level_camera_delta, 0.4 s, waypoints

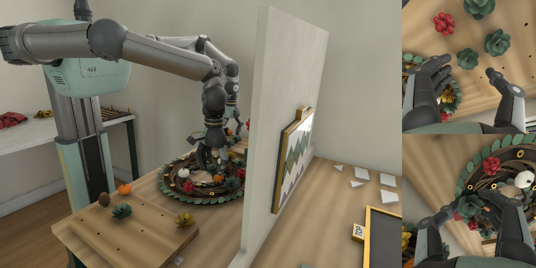R 40 361 662, 0 100 0, -63 0 78, 48, tips 0 -30 144, 23 27 146, 0 35 147, -23 27 146. L 148 390 1078, 0 100 -1, 94 0 33, 66, tips 0 42 145, 23 -41 147, 0 -42 147, -23 -41 147. Base. Camera 470, 0 34 94, 100 0 0

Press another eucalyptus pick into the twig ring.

R499525500500500500486t500528489i500487497m500476494r500485496 L500516500500500500501t500500500i500500500m500500500r500500500 B500500500
